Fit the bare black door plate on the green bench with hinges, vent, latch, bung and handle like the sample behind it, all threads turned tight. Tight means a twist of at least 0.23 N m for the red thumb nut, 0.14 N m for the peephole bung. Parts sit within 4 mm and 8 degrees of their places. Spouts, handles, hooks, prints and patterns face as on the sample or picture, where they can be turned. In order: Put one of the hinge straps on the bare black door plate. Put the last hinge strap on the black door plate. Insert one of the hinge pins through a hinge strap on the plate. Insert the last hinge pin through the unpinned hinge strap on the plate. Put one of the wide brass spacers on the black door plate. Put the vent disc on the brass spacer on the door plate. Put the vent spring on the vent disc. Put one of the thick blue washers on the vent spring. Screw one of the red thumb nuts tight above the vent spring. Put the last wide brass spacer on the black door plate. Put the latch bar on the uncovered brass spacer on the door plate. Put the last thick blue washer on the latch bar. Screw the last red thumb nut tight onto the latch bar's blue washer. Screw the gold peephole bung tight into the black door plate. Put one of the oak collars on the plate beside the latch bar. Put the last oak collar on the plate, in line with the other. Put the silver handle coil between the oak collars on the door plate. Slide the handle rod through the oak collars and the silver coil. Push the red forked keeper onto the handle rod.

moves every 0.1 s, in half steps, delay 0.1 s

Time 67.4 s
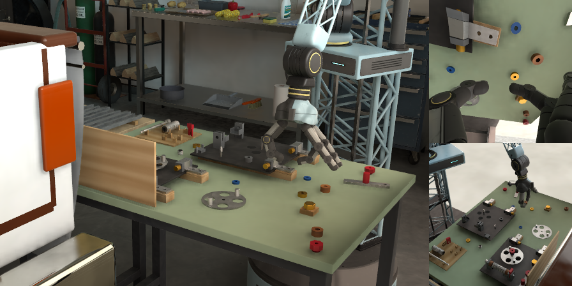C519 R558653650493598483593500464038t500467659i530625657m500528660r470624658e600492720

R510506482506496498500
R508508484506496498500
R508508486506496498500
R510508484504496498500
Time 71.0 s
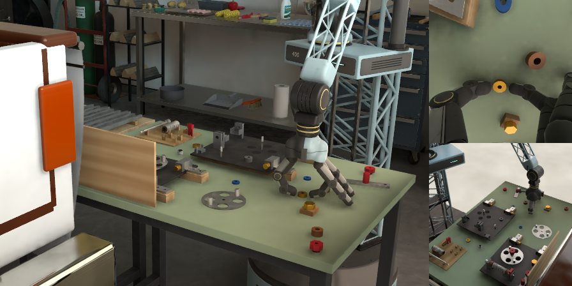C519 R565672639500600500597500474029t500472657i530625657m500524659r470624658e602515706

Rt500503501m500496501
Rm500496501
Rt500504500m500496500
Rt500499500m500499500
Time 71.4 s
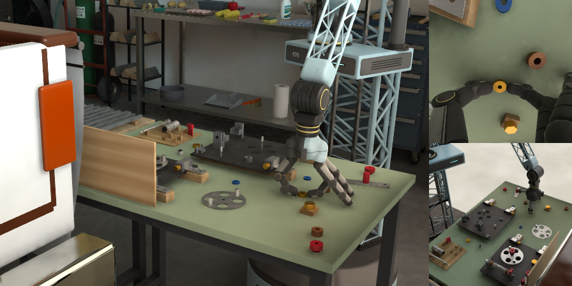C519 R565672639500600500597500475023t500474658i530625657m500520660r470624658e603515706

Rt500503498i500496503m500494497r500499501
Rt500507496i500493506m500488493r500495504
Rt500510495i500493506m500484491r500491507
Rt500508496i500492506m500488494r500492507
Rt500508496i500492506m500487494r500492506
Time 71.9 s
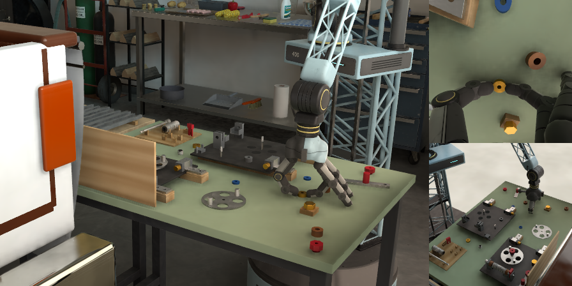C519 R566672639500600500597500475020t500475657i530620661m500518658r470620661e602515706

Rt500509496i500492506m500486493r500492506
Rt500510496i500492506m500484493r500492506
Rr500492506
hold
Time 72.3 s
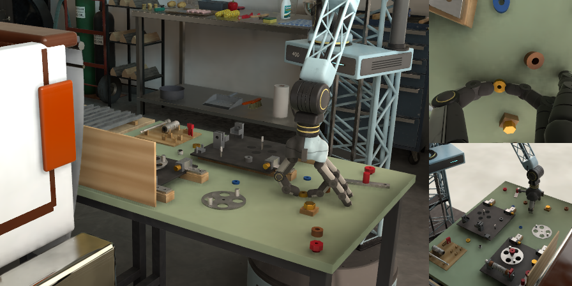C519 R566672639501600499597499475019t500476657i530618663m500518659r470618663e602514706

R496498502t500510496i500492506r500492506
R496492502
R496480504502498502500i500492505r500492506
R496468508502496502500i500492505r500492505e516478510
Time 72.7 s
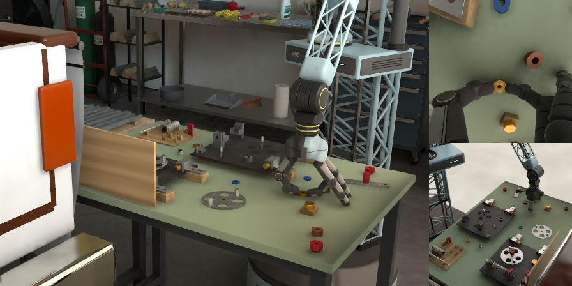C519 R565671639501600500597499475019t500476657i530613667m500518660r470613667e601513707

R496452520500492502500t500507497i500492505m500488494r500494504
R493442534500486502500t500504499i500492505m500493497
R483442556500480500500t500505498i500492505m500492496r500496502
R478450572500474498500t500506497i500494503m500490495r500498501
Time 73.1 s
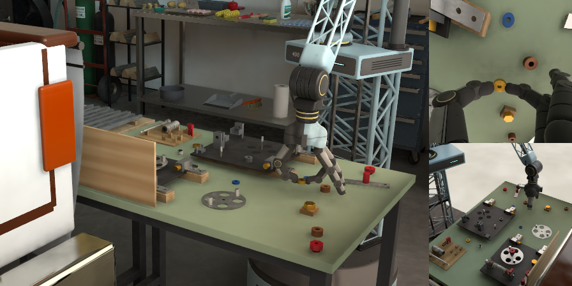C519 R564660645500600499599500483020t500476658i530603673m500518660r470606671e601501713

R478460584500472498500t500508496m500488494r500498501e471438547
R476468589502472500500t500509496m500487493r500497501
R476476591502472500500t500510495i500497501m500485492
R474482591502472498500t500511495m500483491r500497501
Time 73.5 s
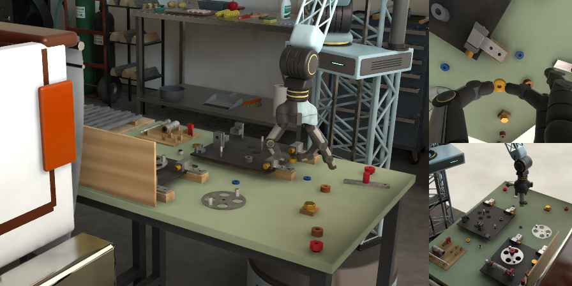C519 R559652663501600499600499504019t500476658i530598675m500518660r470602674e594488724

R472486593502472498500i500497501r500496502
R474490593502472498500t500511495m500482491r500495502e461462545
R474492595502474500500e463466545
R474494595500474500500e459470545
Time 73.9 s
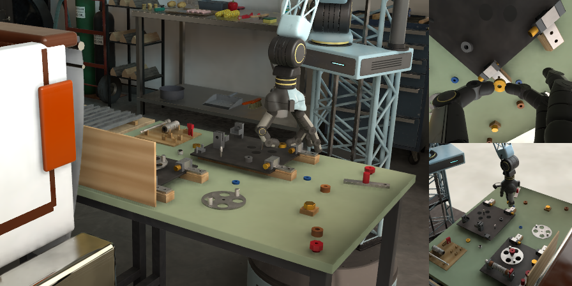C519 R553649683502600500597499526019t500476658i530594676m500518660r470597676e584479735

R474498593500472498500e457474545
R474502593502472498500e455480543
R476506591502474498500
R476508587502476500500
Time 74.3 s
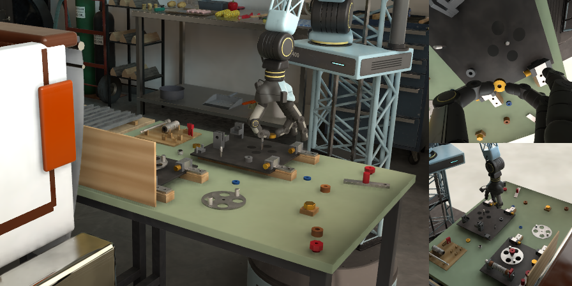C519 R547649704502600500589498545019t500476658i530594676m500518660r470595676e574474745

R480510568502480500500
R487510548502484500500e459498525
R493506528
R496502512500498500500
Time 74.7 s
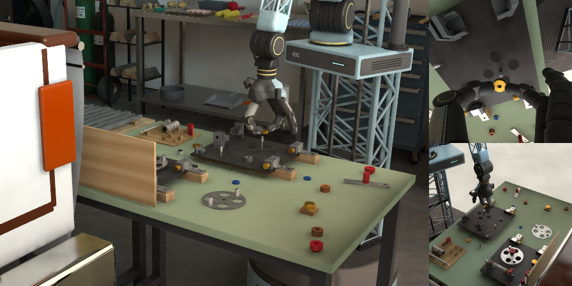C519 R543651717502600501582498558019t500476658i530594676m500518660r470595676e566473750

Rt500510496m500484492r500499500
Rt500506498i500499500m500489495r500498501
Rt500505498m500491496
hold
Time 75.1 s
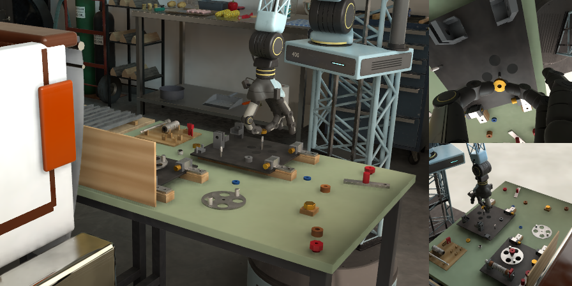C519 R543651718502600501582498558019t500476658i530593676m500518660r470594677e565473751

Ri500501500r500501500
hold
hold
R500504500504500498500
R498508500506498496500e488510494
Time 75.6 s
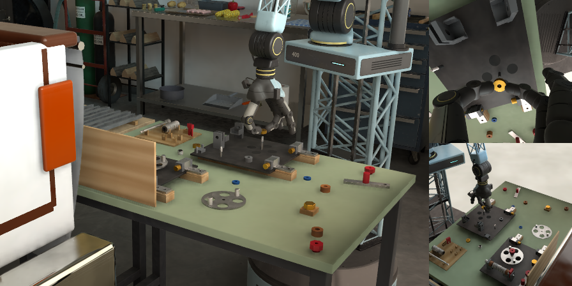C519 R543652718503600502582497558019t500476658i530594676m500518660r470595676e565474750

R498510500506498498500e482512496
R498512500506500498500
R500516500
R500520500
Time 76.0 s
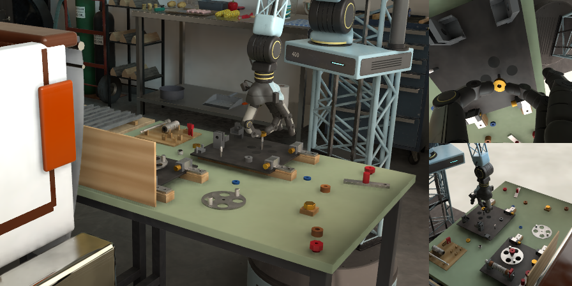C519 R543655718504600506581493558019t500476658i530594676m500518660r470595677e562477748

R500524500500500498500e468520497
R500528500498500496500e454524503
R498532500e456526501
R498530500500500498500e462526499
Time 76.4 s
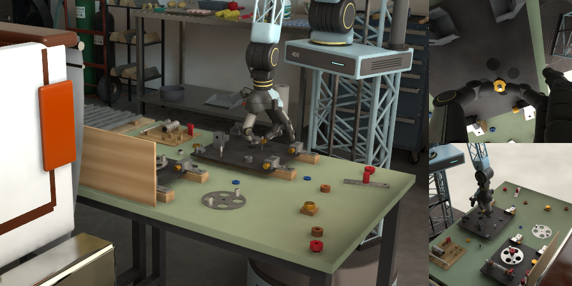C519 R543661718506600506581492558019t500476658i530594676m500519660r470595677e555481747

R498522500500500498500t500507497m500489495e470520499
R498516500t500506497m500491495r500499500e480514500
Rt500506497m500489495
Rt500507496m500487493r500499500
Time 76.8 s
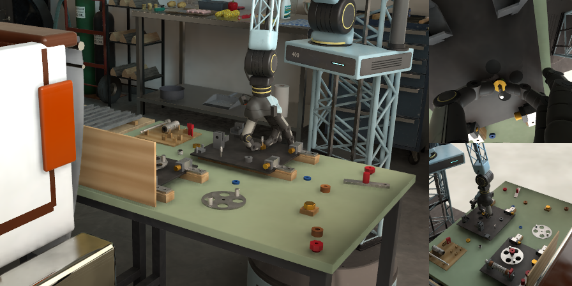C519 R543665718507600506581490558019t500476658i530594676m500519661r470595676e550485747

Rt500508496m500485492
Rt500509495m500484491
Rt500507496m500487493r500499500
Rt500502499m500495498r500499500
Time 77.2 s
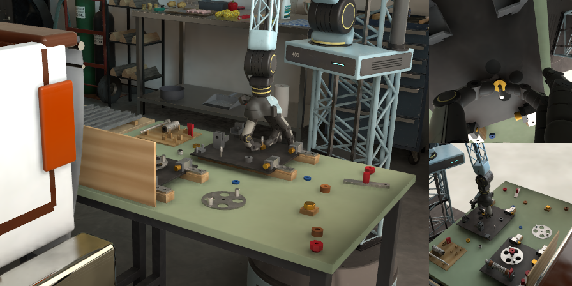C519 R543665718507600506581490558019t500477658i530594676m500519660r470595676e550485747

Rt500499500m500500501r500500501
Rm500501500r500500501
Rt500499500
R500502500500500500500t500498500m500500499r500500499
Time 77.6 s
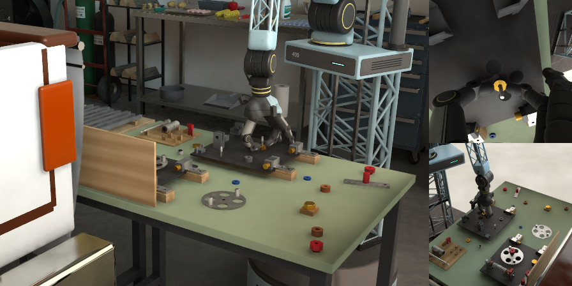C519 R543665718507600506581490558022t500476658i530594676m500521661r470596676e550485747

Rt500496500m500502499
Rt500493500i500510495m500507499r500510495
Ri500517491m500509499r500521488
Rt500496500i500520488m500506499r500521487
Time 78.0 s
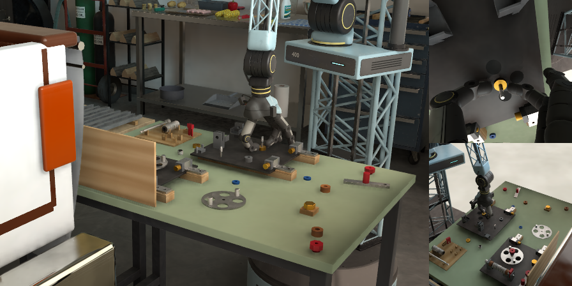C519 R543665718508600506581490558033t500470658i530603673m500526660r470605671e550485747

Rt500499500i500516489r500517488
Ri500514490r500510492
R500498500i500510492r500506495
R500488500r500503497
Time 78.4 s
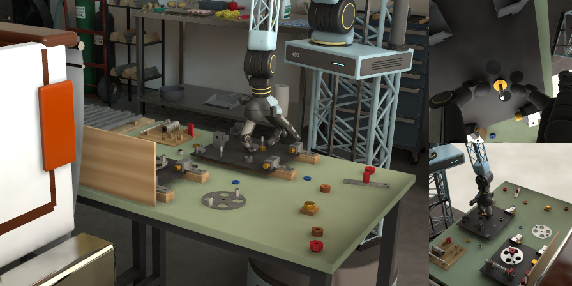C519 R543665718507600506581490558037t500469658i530622660m500529660r470622659e550485747

R500476500r500502498
R500464500i500502499
R498458494
R494462484
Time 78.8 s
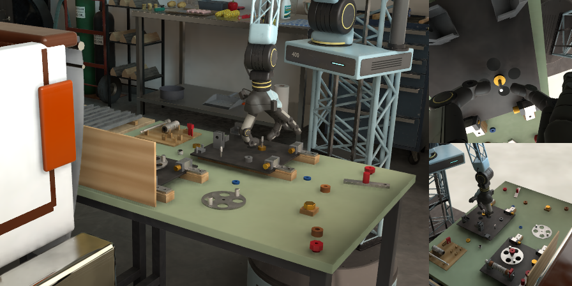C519 R542658717507600506581491558037t500469658i530625657m500529660r470624657e552480751

R491472472t500498500m500502500
R487482462500500500500t500494500m500505500
R483488452498498502500t500491505m500508505
R481492450t500489510m500510510
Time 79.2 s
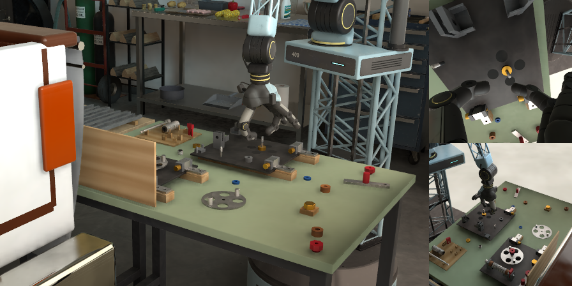C519 R540653709507600506581491558045t500465659i530625657m500533661r470624657e553479752

R481494450t500489514m500507512e504512480
R481496450t500490514m500507512e504512480
R483496450498498502500t500490509m500511509e500514482
R481498450t500490504m500513505
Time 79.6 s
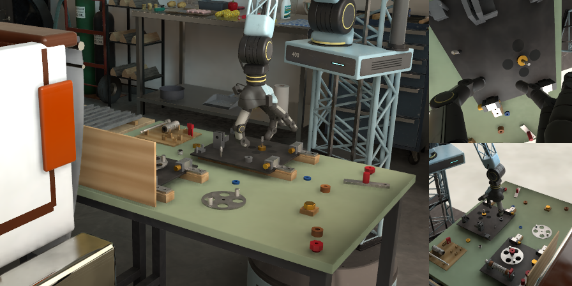C519 R536652698506600505580492559071t500451675i530625657m500545676r470624657e553481748

R481498450498500502500t500489501m500513502
R481498450498500502500t500489500m500512501
R483498450t500487499m500512500
R483500450498498502500t500488500m500512500
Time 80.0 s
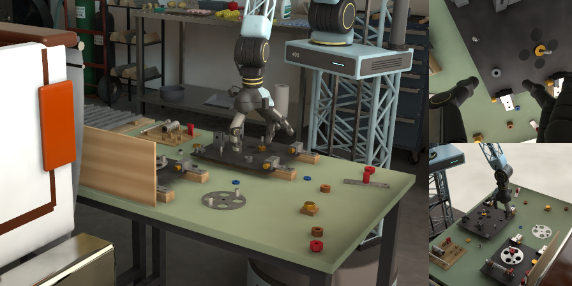C519 R532651687505600504580493559100t500438676i530625657m500561678r470624657e552486744

R483500450t500491500
R483498450
R481500450498500502500
R481500450
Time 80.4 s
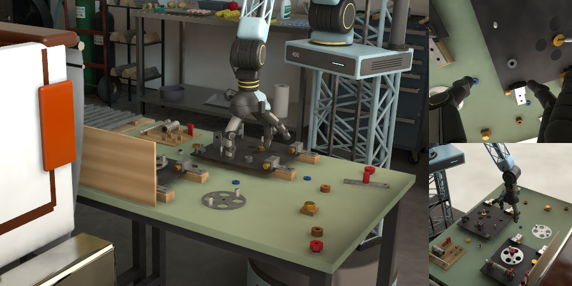C519 R528651676504600504580494560116t500430676i530625657m500569678r470624657e551490740

R483500452498498502500
R481500450e503522476
R481502450498498502500
R483502450
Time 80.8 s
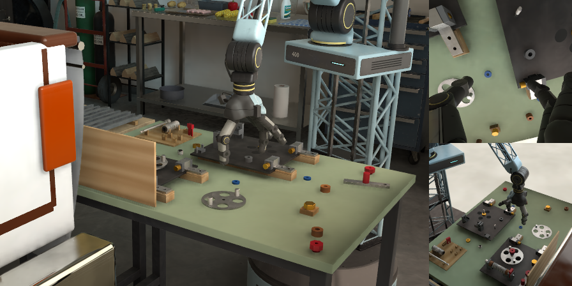C519 R524652664503600503579495561117t500429676i530625657m500569678r470624657e551496735

R481502452498500502500
R481502452
R483504450498500502500
R483504450498498502500
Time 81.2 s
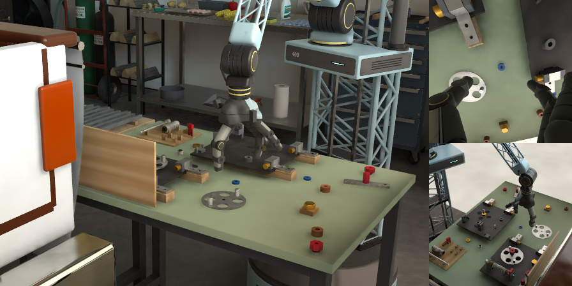C519 R520652654503600502579496561117t500429676i530625657m500569678r470624657e550502730

R481504450498498502500
R481504450
R483506450498500502500
R483506450496498502500
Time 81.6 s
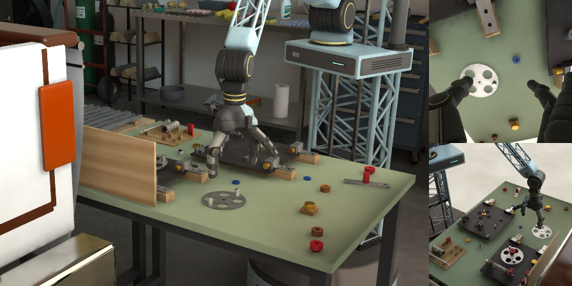C519 R516653642502600502579498562117t500429676i530625657m500569678r470624657e549510725

R483508452
R481510452498500502500
R483514456498500502500
R489514464
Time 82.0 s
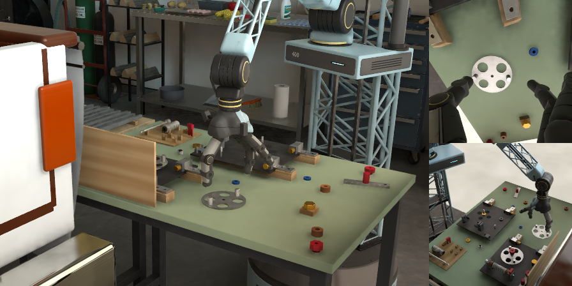C519 R513656632501600501578499562117t500429676i530625657m500569678r470624657e547520721

R491510474
hold
R498502496
hold
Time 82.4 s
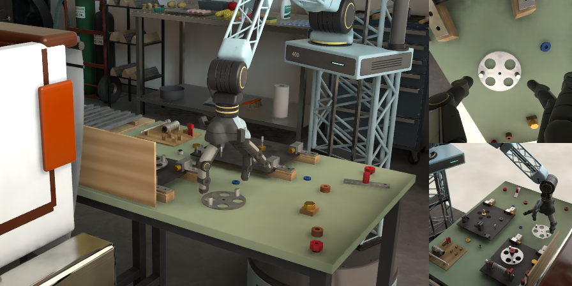C519 R511657628501600500578499563117t500429676i530625657m500569678r470624657e547524719

hold
hold
hold
R500506502500498500500
R498516500e506508494
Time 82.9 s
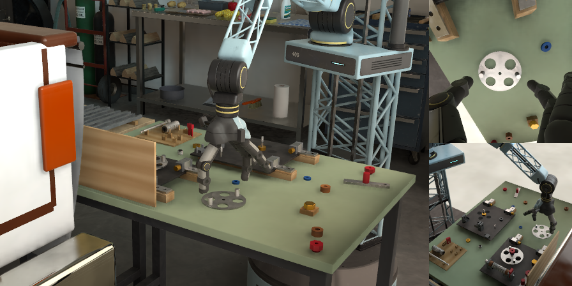C519 R511658628501600500578500563117t500429676i530625657m500569678r470624657e547524719

R498524500e504514492
R500528498
R498526500
R498524502
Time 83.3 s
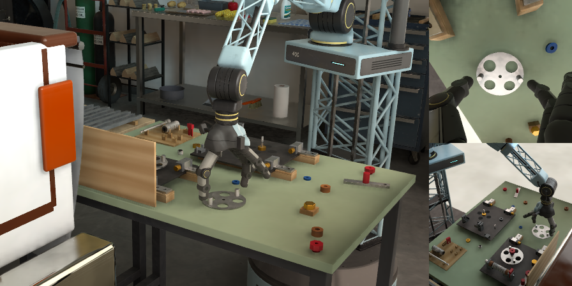C519 R511663628501600500577499563117t500429676i530625657m500569678r470624657e547528717

R500516500
R500510500
R500504500500498502500
hold
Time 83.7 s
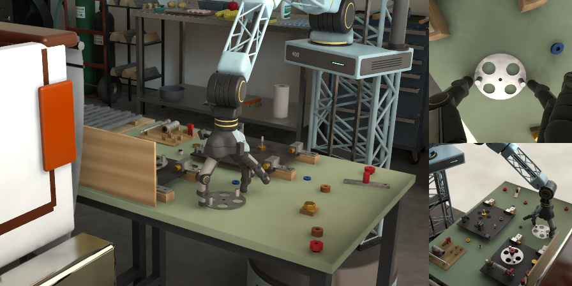C519 R511666628500600500577500564117t500429676i530625657m500569678r470624657e547530716

hold
Rt500503500m500499500
Rt500506500m500495500
Rt500509500m500492500
Rt500510500m500489500
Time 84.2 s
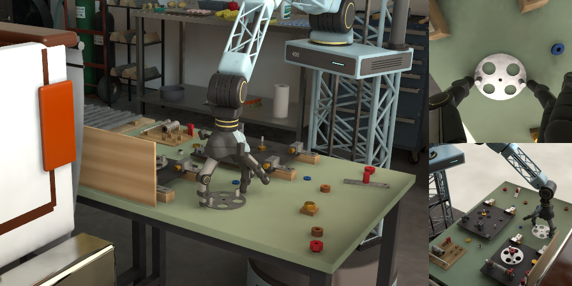C519 R511666628500600500577500564108t500434676i530625657m500565678r470624657e547530716

Rt500499500i500499501m500497500
Rt500504501i500495504m500489501r500496504
Rt500510500i500493506m500480500r500493506
Rt500514500i500493506m500478500r500493506
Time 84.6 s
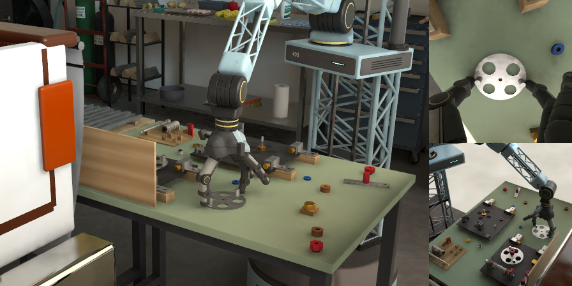C519 R511666628500600500577500564103t500434676i530621660m500561678r470621660e547530716

Rt500518500i500492506m500476499r500492506
Ri500492506r500492506
Ri500492506r500492506
Rt500517500i500492505r500492505
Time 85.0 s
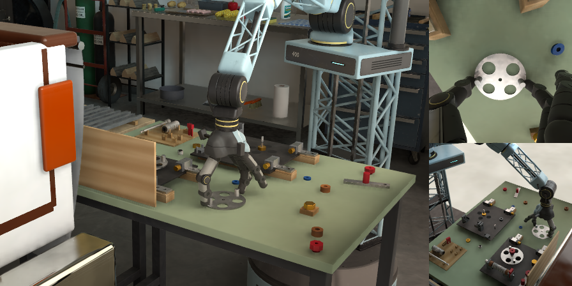C519 R511666628500600500577500564102t500435676i530612667m500561678r470612667e547530716

Ri500492505r500492505
R500498500r500492505
R500494500i500493504r500492505
R500488502
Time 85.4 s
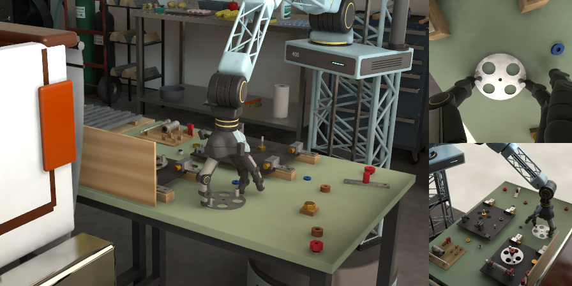C519 R511666628500600500577500564102t500436676i530604672m500561678r470603673e547530716

R500476504
R502462508500502500500
R508450520500506498500i500498501
R513444538500508498500
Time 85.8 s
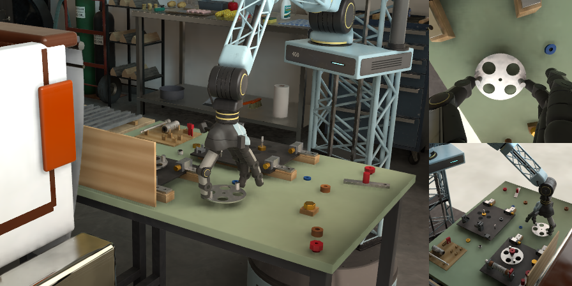C519 R512659630500600500578500562102t500436676i530600675m500561678r470599675e548523719

R521444559502510498500
R526452575502512498500
R530462585502512498500
R530470589502512496500e519426542
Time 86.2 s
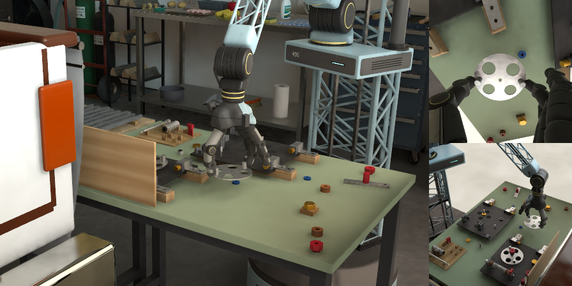C519 R517649645501600500583499556102t500436676i530599675m500561678r470599675e550505728

R532476591504514496500e519434542
R534480593504514496500e515438542
R532484595502514498500
R532488593502514498500
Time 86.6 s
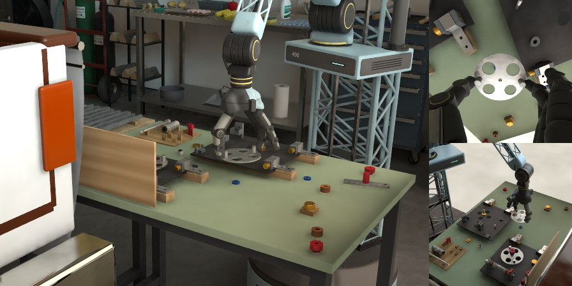C519 R524645666503600501589497546102t500436676i530599675m500561678r470599675e554490738

R534490593504512496500
R532492593504512496500
R532494595502514496500
R534496595502514496500
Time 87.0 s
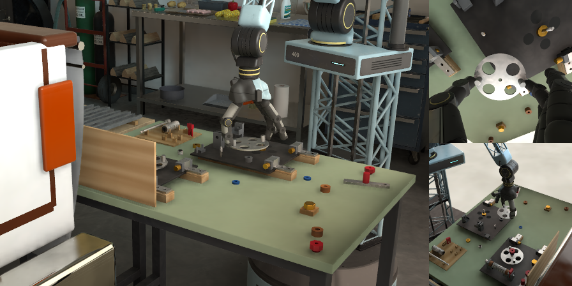C519 R531643686505600501593495537102t500436676i530599675m500561678r470599675e557480747

R532498593502514496500e515466536
R532502593502512496500e515470532
R532504591502512498500e507474532
R530506585502512498500e501480530
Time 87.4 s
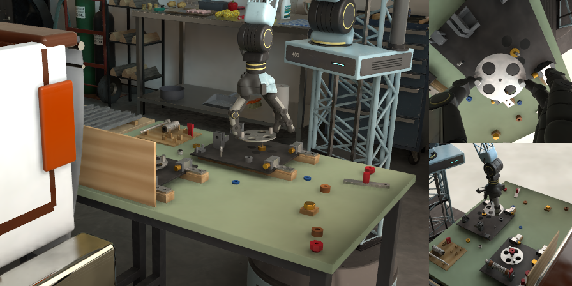C519 R538644706507600501596493528102t500436676i530599675m500561678r470599675e559473755

R524508569502510496500e500488520
R517508548502508498500e498496514
R509504526e500500506
R504500510
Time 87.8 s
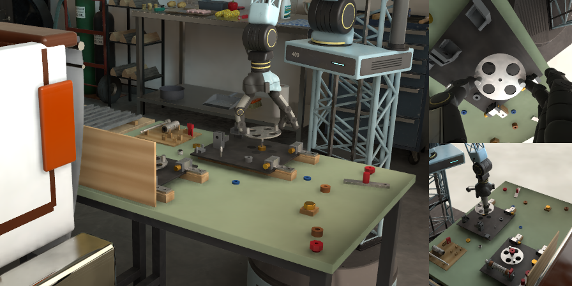C519 R542646718508600502597492522102t500436676i530599675m500561678r470599675e559471759

hold
R500500500502500498500
hold
hold
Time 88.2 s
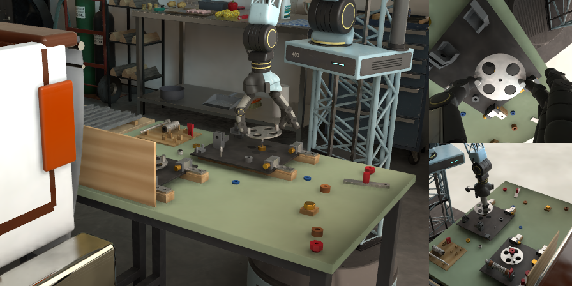C519 R542646718509600502597491522102t500436676i530599675m500561678r470599675e559471759

hold
R500500502
R498504500
R498508500502500498500
R500512500
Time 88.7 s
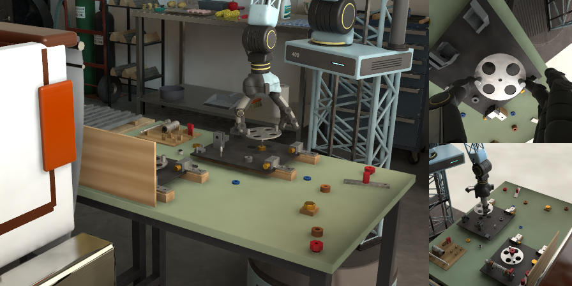C519 R542647718509600503597490522102t500436676i530599675m500561678r470599675e558472758

R500514500
R500514500
R500520500
R500524500
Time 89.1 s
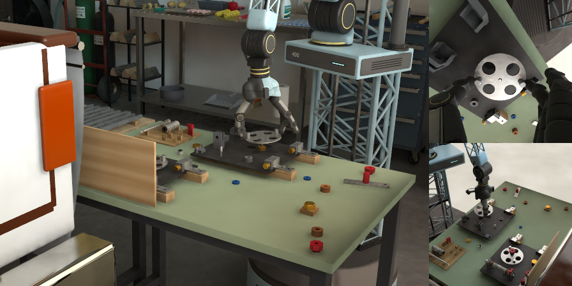C519 R542651718509599504597490522102t500436676i530599675m500561678r470599675e555475755

R500526500
R500526500
R500520500
R500512500
